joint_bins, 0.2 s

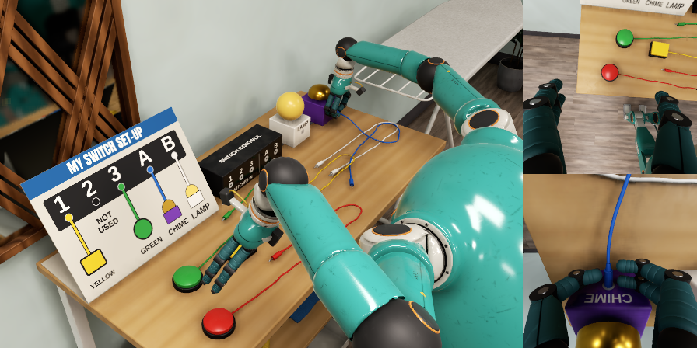R joints 93 72 -64 47 91 -82 -95, 627 -514 815, 8 0 -100, -3 100 -1, 18, tips 0 -19 129, 12 16 130, -12 17 130. L joints 96 142 -43 144 -61 70 -53, 327 351 1024, 39 1 -92, 1 -100 -1, 126, tips 0 75 145, 12 -74 147, -12 -74 147. Torso joints 378. Base. Camera -131 873 1725, 49 -63 -60, -79 -61 -1

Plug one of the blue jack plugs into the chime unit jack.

127 139 131 146 129 124 130 51 128 128 128 128 127 128 128 128 128 128 128 128 128 128 128 128 255 128 128 128 128 128 128 128 128 128 128 128 128 128
